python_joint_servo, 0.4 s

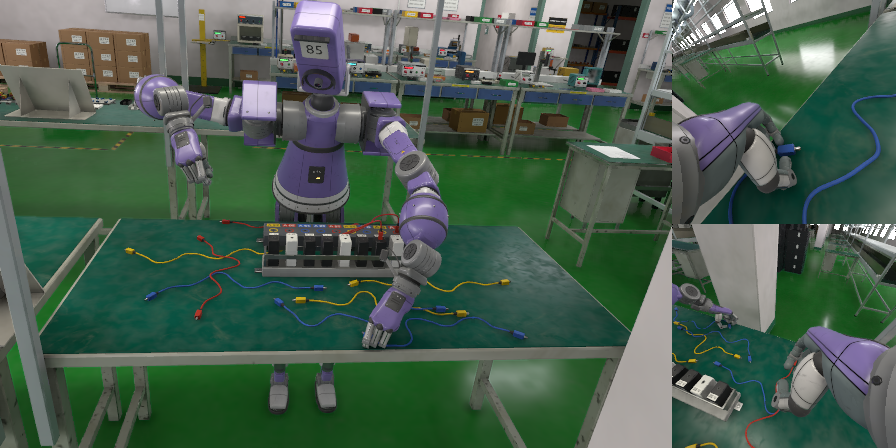R joints 71 102 -31 124 110 -58 34, 403 -298 266, -11 42 -90, 99 3 -11, 9, tips 18 30 106, 18 64 108, 6 43 74, -10 40 66. L joints 110 12 -129 32 -19 36 141, 691 84 -4, -13 -20 -97, -85 53 0, 11, tips 17 -28 106, 18 -65 108, 6 -44 74, -10 -40 66. Torso joints 412. Base. Camera 1597 -148 692, -91 13 -40, 11 99 7
right.servo_j([1.243, 1.779, -0.539, 2.156, 1.921, -1.014, 0.591])
right.gripper.move(0.009)
right.move_thumb(0.018, 0.030, 0.106)
right.move_index(0.018, 0.064, 0.108)
right.move_middle(0.006, 0.043, 0.074)
right.move_ring(-0.010, 0.040, 0.066)
left.servo_j([1.926, 0.210, -2.253, 0.563, -0.337, 0.629, 2.465])
left.gripper.move(0.011)
left.move_thumb(0.017, -0.028, 0.106)
left.move_index(0.018, -0.065, 0.108)
left.move_middle(0.006, -0.044, 0.074)
left.move_ring(-0.010, -0.040, 0.066)
torso.move(0.412)
base.move(0.000, 0.000, 0.000)

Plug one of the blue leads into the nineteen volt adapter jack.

right.servo_j([1.242, 1.778, -0.538, 2.155, 1.921, -1.014, 0.592])
right.move_thumb(0.018, 0.029, 0.106)
right.move_index(0.017, 0.064, 0.108)
right.move_middle(0.006, 0.044, 0.073)
right.move_ring(-0.010, 0.041, 0.066)
left.servo_j([1.924, 0.209, -2.252, 0.559, -0.336, 0.629, 2.463])
left.gripper.move(0.002)
left.move_thumb(0.017, -0.033, 0.106)
left.move_index(0.019, -0.056, 0.108)
left.move_ring(-0.010, -0.040, 0.065)
